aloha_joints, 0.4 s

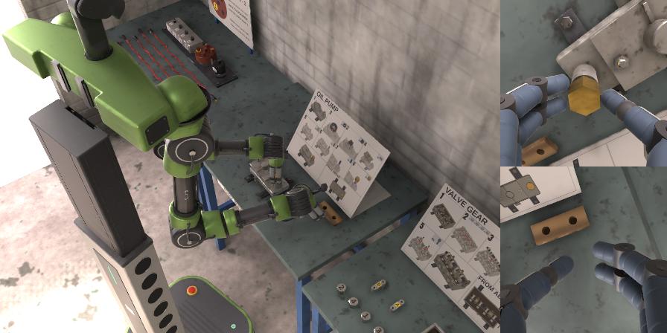R joints 34 -16 111 48 -76 72, 447 -353 987, 44 -16 -88, -48 -87 -8, 18, tips 0 -18 145, 12 17 147, -12 17 146. L joints -46 24 62 -39 -81 -95, 501 -120 945, -1 -1 -100, 83 56 -1, 30, tips 0 25 145, 12 -22 146, -12 -23 146. Torso joints 817. Base. Camera -474 -1051 2517, 45 49 -75, 68 -73 -8
[-0.806, 0.414, 1.088, -0.685, -1.411, -1.658, 0.24, 0.000, 0.025, 0.145, 0.012, -0.022, 0.146, -0.012, -0.023, 0.146, 0.591, -0.271, 1.929, 0.842, -1.326, 1.253, 0.14, 0.000, -0.018, 0.145, 0.012, 0.017, 0.147, -0.012, 0.017, 0.146, 0.817, 0.000, 0.000, 0.000]

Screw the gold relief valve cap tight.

[-0.764, 0.657, 0.689, -0.448, -1.849, -0.717, 0.27, 0.000, 0.026, 0.145, 0.012, -0.024, 0.146, -0.012, -0.024, 0.146, 0.591, -0.272, 1.930, 0.842, -1.326, 1.253, 0.14, 0.000, -0.018, 0.145, 0.012, 0.017, 0.147, -0.012, 0.017, 0.146, 0.817, 0.000, 0.000, 0.000]
